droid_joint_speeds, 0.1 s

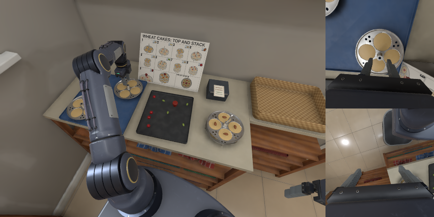R joints 8 -20 -3 126 -22 71 -4, 243 -314 266, 0 0 -100, 0 100 0, 110. L joints 34 53 3 48 -21 69 -105, 547 546 87, 0 0 -100, 98 20 0, 40. Torso joints 516. Base. Head 27 54. Camera 37 34 740, 52 27 -81, 45 -89 0

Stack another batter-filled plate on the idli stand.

[0.00, 0.00, 0.00, 0.00, 0.00, 0.00, 0.00, 0.00, 0.03, 0.10, 0.00, 0.00, -0.01, -0.10, 0.00, 0.63, 0.000, 0.000, 0.000, 0.00, 0.00, 0.00]
